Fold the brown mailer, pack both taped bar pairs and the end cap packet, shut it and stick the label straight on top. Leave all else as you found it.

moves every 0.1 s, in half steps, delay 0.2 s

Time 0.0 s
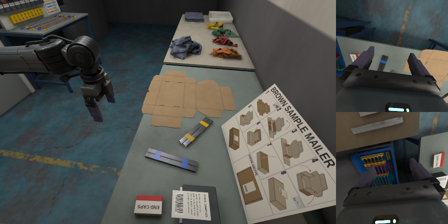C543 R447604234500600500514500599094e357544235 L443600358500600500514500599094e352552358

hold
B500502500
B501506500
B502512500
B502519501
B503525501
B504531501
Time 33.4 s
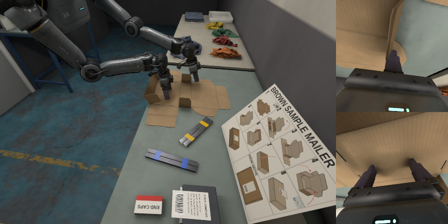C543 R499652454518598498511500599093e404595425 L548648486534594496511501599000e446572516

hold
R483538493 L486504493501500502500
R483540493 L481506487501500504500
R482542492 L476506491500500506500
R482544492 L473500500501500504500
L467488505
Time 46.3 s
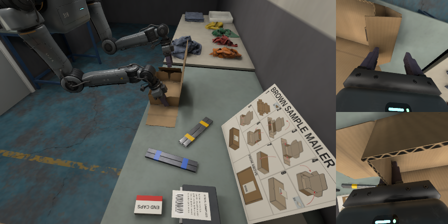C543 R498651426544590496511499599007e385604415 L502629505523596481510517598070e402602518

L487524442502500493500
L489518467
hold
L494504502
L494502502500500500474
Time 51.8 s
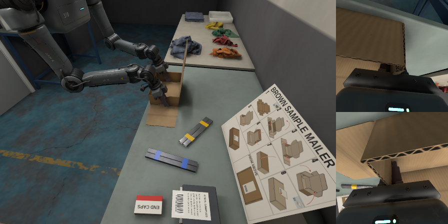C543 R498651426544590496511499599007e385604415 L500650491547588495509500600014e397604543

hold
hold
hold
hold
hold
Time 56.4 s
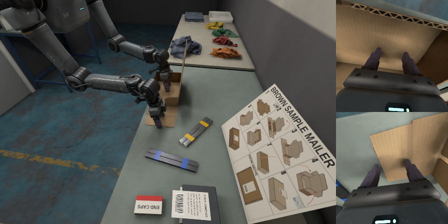C543 R491652394518598505511493599071e393601414 L499652468518598498510500600060e413598518

R496482514 L490536506
R496474514
R496472517
R497468521
R497466527
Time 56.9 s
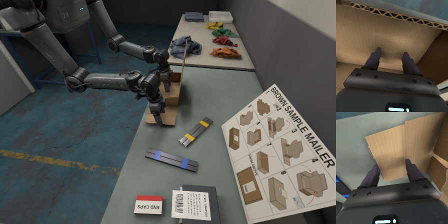C543 R491647396518598504511494599072e393602413 L499652468517598498510500600060e413598518

R498466531
R499468535
R499470541
R500476545
R501484547
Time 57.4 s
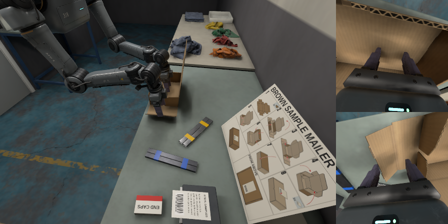C543 R491638401518598504510494599072e394601411 L499652468517598498510500600060e413598518

R500490548
R501500547
R500502537504500499500
R495488491507500496500
R490474443512500492500
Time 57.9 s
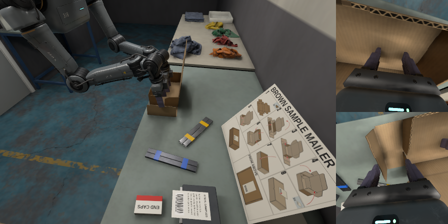C543 R493633414518598504511494599071e395601411 L499652468518598498510500600060e413598518

R486480414512500492500
R483498408509500492500
R484508405508500493500
R484512403505502496500
R487510403502502499500
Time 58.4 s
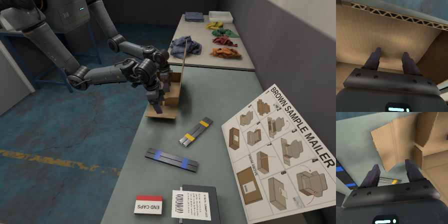C543 R490630395524596513510484598071e394601415 L499652468518598498510500600060e413598518

R485514410500500500500
R490534443
R493554480
R495566504
R496562517
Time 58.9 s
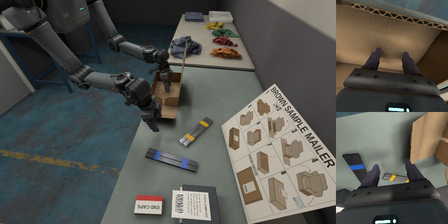C543 R488636374526595515510482598071e399599414 L499652468518598498510500600060e413598518

R500528537
R502492557
R502466570
R502458578
R504456574
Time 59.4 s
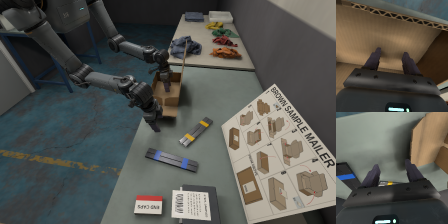C543 R489642383526596514510483598070e396600418 L499652468518598498510500600060e413598518

R504460571
R504464571
R504470571
R505482573
R505494575
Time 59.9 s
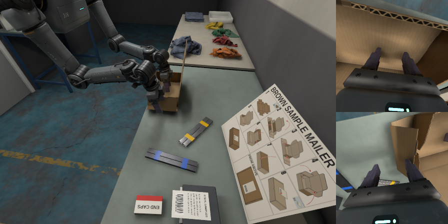C543 R491631404526596514510483598070e393601419 L499652468518598498510500600060e413598518

R504504571
R503514564
R503522564499500496500
R502524560496502493500
R498516537
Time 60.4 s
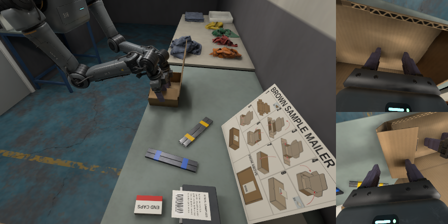C543 R493631423526595514510483598071e392601420 L499652468518598498510500600060e413598518

hold
hold
R496502498500498500473
hold
hold
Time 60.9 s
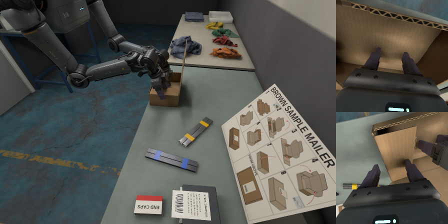C543 R494633429529595512511484598071e390602421 L499652468518598498510500600060e413598518

R496504501
hold
hold
hold
hold
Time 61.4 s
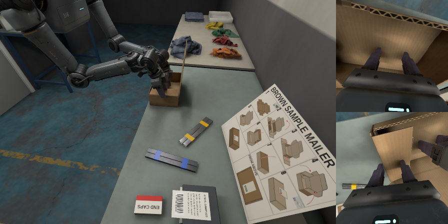C543 R494633430529595512510484598044e390602421 L499652468518598498510500600060e413598518

R494504500
R496514498491502492500
R494528500483504483500
R494534500480502483500e474510461
R494532500481500485500e481506463
R493530498484500485500e479506473
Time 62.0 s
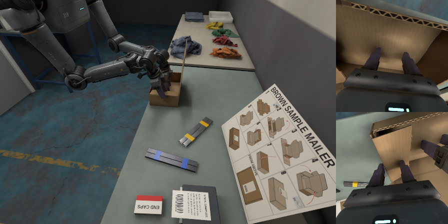C543 R494635429536593506511490599044e387603417 L499652468518598498510500600060e413598518

R492532494491500487500e475506490
R492532494496500490500
R494530490498500491500
R494526487
R494522487
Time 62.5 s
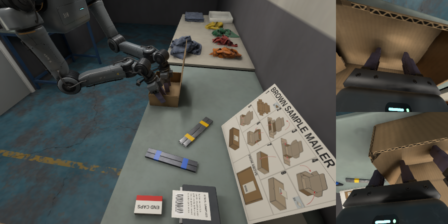C543 R493643429548588496510500599044e381605412 L499652468518598498510500600060e413598518

R494516490
hold
hold
R495506497498502501467
hold
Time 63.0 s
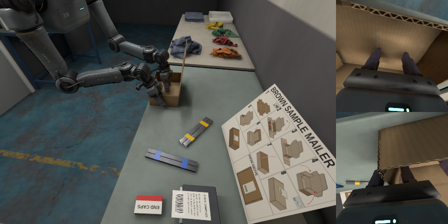C543 R493647427550587496510499600044e378605414 L499652468518598498510500600060e413598518

hold
hold
hold
hold
hold
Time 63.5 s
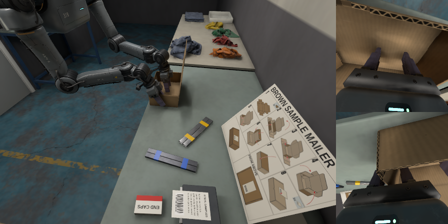C543 R493648427550587496510499599034e378605415 L499652468518598498510500600060e413598518

hold
hold
R495508497
R495518497
R493526498
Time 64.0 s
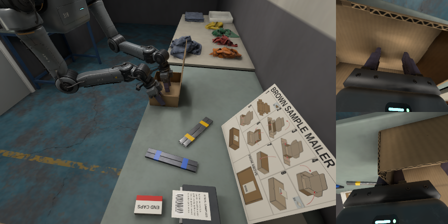C543 R493648426550587495511499599016e378605414 L499652468518598498510500600060e413598518

R493532498
R492536499
R490540501
R489542499
R489544502500498497500
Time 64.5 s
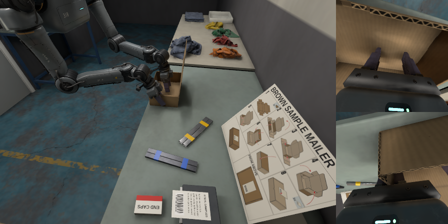C543 R493648426550587495511500599015e378605414 L499652468518598498510500600060e413598518

R489544502 L490536506500500500500
R489542502
hold
hold
hold
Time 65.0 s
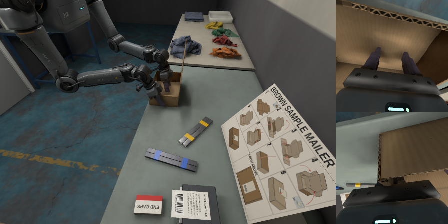C543 R493650426548587495511499599014e378605415 L499652468517599498510500600060e413598518

hold
hold
R489542502499498496526
hold
hold
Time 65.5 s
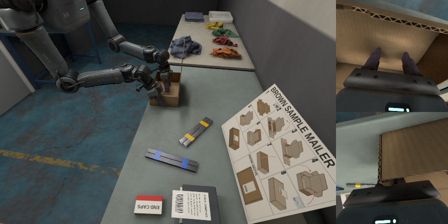C543 R493650426548588495511499599014e378605415 L499652468517599498510500600060e413598518

hold
hold
hold
hold
hold
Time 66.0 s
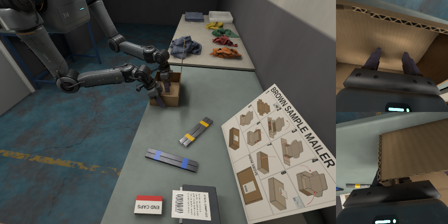C543 R493650426547588496511499599031e378605415 L499652468517599498510500600060e413598518

R493528498 L490522506
R496506498 L493498504
R499476498 L487466503
R500444500 L483432505
R503440500499500493500 L487438503
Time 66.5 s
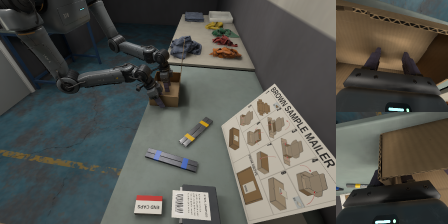C543 R492649426547588495511500599040e379605415 L498651469517599499510500600060e413598518

R503470500 L496472501
hold
hold
hold
hold
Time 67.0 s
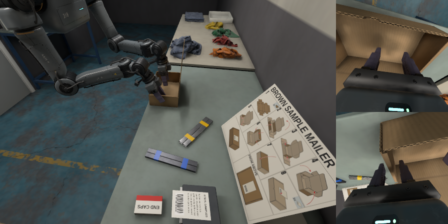C543 R492640426550587495511500599040e380605410 L496640469517598498510500600060e412599520

hold
R503502500 L504502499
R506502500 L507502499
hold
L502502499
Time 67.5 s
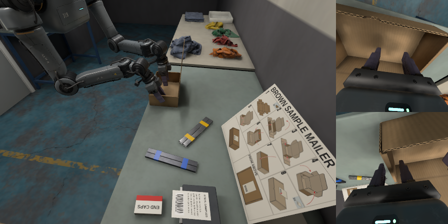C543 R493640426550587495510500599040e380605410 L496640469517598498510500600060e412599520

hold
L500502500
L501500502
R502492499e498490504 L501490502e500490500
R500476500e498472504 L500476500e500472500
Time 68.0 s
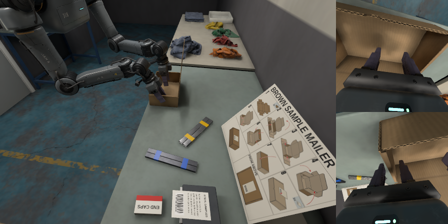C543 R493640426550587495510500599040e380605411 L497640469517598498510500600060e413598520

R500460500e500460503 L502462499e500460500
R500456500e502458499 L500456500e500458500
R500458500e502460499 L500458500e500460500
R500470500e498462504 L500470500e497462500
R500486500e498478504 L500486500e497478500
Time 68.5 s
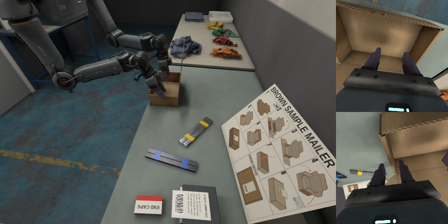C543 R493631426550587495511500599040e380597411 L497631469517598498510500600060e413591520

L498498501e500494500
hold
hold
hold
R487498461501496504540 L496494544500502494500
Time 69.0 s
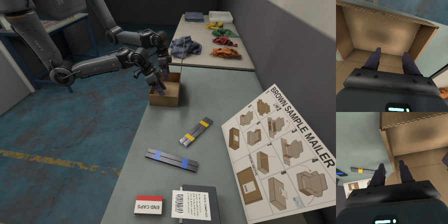C543 R493628426550587495510500599040e380592411 L497628469517599498510500600060e413586520

R473496420501492510500 L490488586498502489500
R465500408501490513500 L485488601498500486500
R466498410501490513500 L486486600498500486500
R469496407499490511500 L491486599499502487500
R468496406499490511500 L489486597499502487500
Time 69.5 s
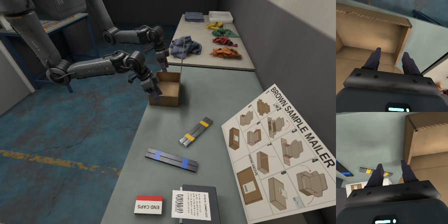C543 R487627410543590498504500600057e376593414 L494626486526597497511500599060e404590530

R468496406499492511500 L488486598499500487500
R469496407499492511500 L490488591499500487500
R470496404499490511500 L495494555
R468498406498490513500 L499498517500500497500
R470496404498492513500
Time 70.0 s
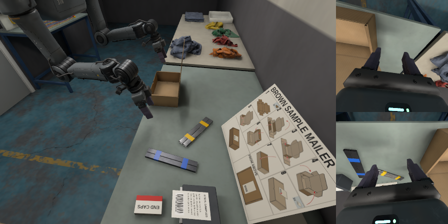C543 R479626384534594502495499600080e379592420 L491622512537593495512500599060e387593536

R468494406498492513500
R469496407498490513500
R472496413498492510500
R482498446500496506500
R493500483
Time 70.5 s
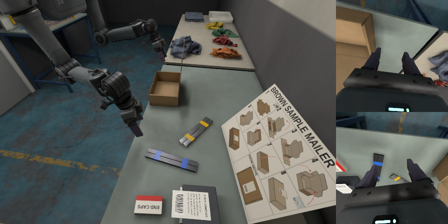C543 R470625358522597503486500599080e388591413 L491622513537593495512500599060e385593536

R498502501498500501500
hold
hold
hold
hold
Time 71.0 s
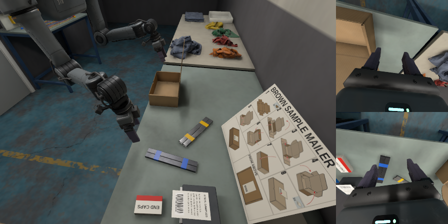C543 R468625353520598503484500599080e390590409 L491622513537593496512500599060e386593536

R501498502
R498498501 L500498500
hold
hold
hold
B499498503
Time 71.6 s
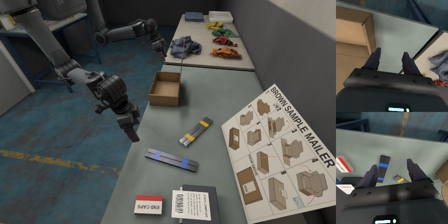C543 R468625354520598503484500599080e389590409 L491621513537593496512500599060e386593536

B497492512
B494483524
B491474536
B488466547
B486459556
B485454564
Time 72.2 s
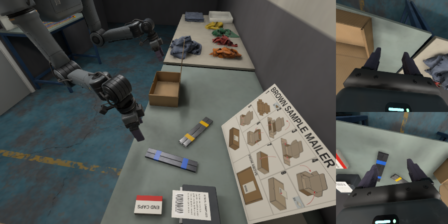C543 R473625355520598505478500597080e391590405 L485621516538593498505500600060e378593531

B484450570
B484448573
B483447574
B483448573
B484450570
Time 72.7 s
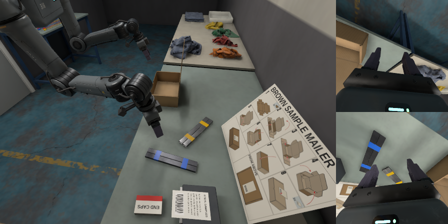C543 R489625360518598509454500589080e397590388 L461621519537593507480500598060e354593507

B486454564
B487459557
B489466548
R500500503 B491474538
B493482526
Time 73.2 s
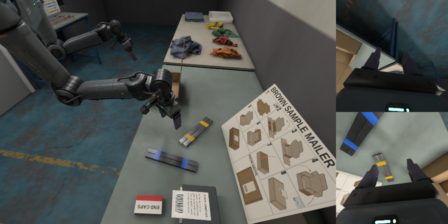C543 R505625370515598514433500574080e408590374 L437621516534593517456500590060e335593477

B496490514
hold
hold
hold
hold
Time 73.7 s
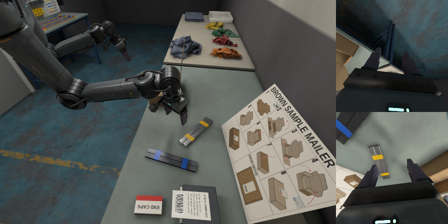C543 R509625374514598515426500568080e413590369 L428622514532593520448500585060e331593467

hold
hold
L500500500
hold
hold
